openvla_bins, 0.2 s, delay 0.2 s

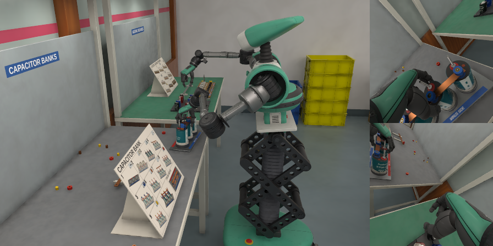R 19 -261 2262, 1 93 36, -87 19 -46, 16, tips 15 25 124, 15 69 125, 6 44 74, -10 40 66, -21 39 59. L 9 4 1886, 3 93 37, 90 14 -42, 56, tips 14 -13 124, 25 -84 125, 6 -83 125, -10 -41 57, -22 -42 52. Base. Camera 784, -3 -93 -36

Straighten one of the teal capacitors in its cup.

128 128 128 128 128 128 43 128 128 128 128 128 128 128 128 128 128 128 128 128 128 128 128 128 128 128 111 121 108 130 127 128 128 128 128 128 128 128 128 127 128 128 128 128 128 128 128
